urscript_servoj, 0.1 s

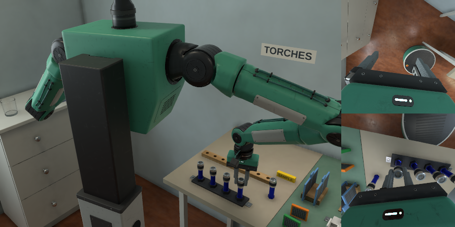R joints -5 76 -54 133 34 -64 -122, 229 -346 877, 0 0 -100, -11 99 0, 26. L joints 2 44 5 110 47 -110 10, 453 478 993, 0 0 -100, 0 -100 0, 110. Torso joints 816. Base. Camera -763 -580 1661, 79 42 -44, 45 -89 -4
servoj([-0.0848, 1.3248, -0.9345, 2.3249, 0.5935, -1.1123, -2.1346]) # right
rq_move(194) # right
servoj([0.0429, 0.7609, 0.0934, 1.9130, 0.8138, -1.9216, 0.1800]) # left
rq_move(0) # left
set_torso([0.816])
set_base([0.000, 0.000, 0.0000])

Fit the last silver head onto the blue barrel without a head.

servoj([-0.1496, 1.3055, -0.8603, 2.3250, 0.5908, -1.1334, -1.6232]) # right
rq_move(207) # right
set_base([0.000, 0.000, 0.0001])
